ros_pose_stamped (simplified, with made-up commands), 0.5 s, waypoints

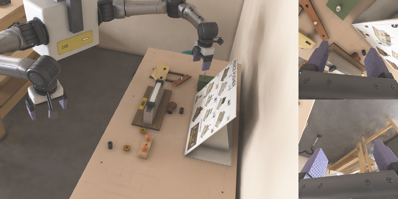R 520 -412 289, -20 4 -98, -18 -98 0, 94. L 608 353 191, 0 0 -100, 92 -40 0, 74. Base. Camera 1282 -770 989, -51 58 -63, 72 70 6
right_pose: {position: {x: 0.5204, y: -0.4123, z: 0.2891}, orientation: {x: -0.991, y: 0.088, z: 0.104, w: 0.010}}
right_gripper: {position: 0.0940}
left_pose: {position: {x: 0.6078, y: 0.3525, z: 0.1906}, orientation: {x: 0.837, y: 0.547, z: -0.002, w: 0.001}}
left_gripper: {position: 0.0741}
base: {forward: 0.0000, left: 0.0000, turn_left: 0.000}

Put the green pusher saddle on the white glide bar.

right_pose: {position: {x: 0.5203, y: -0.4126, z: 0.2887}, orientation: {x: -0.991, y: 0.088, z: 0.105, w: 0.010}}
left_pose: {position: {x: 0.6442, y: 0.4438, z: 0.1220}, orientation: {x: 0.945, y: 0.326, z: 0.001, w: -0.002}}
base: {forward: -0.0002, left: 0.0002, turn_left: 0.000}
